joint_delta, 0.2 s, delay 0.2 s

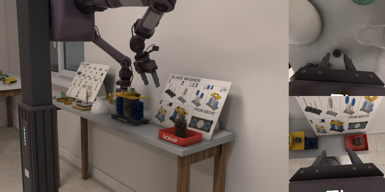R joints 89 72 -121 137 -50 -44 -40, 366 -230 996, 43 0 -90, 1 -100 0, 71. L joints 64 20 -111 48 -52 0 22, 530 210 780, 0 0 -100, 98 -17 0, 45. Torso joints 873. Base. Camera -641 -1403 1221, 62 76 -18, 77 -63 1

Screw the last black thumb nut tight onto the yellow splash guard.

L469461491420522524477500
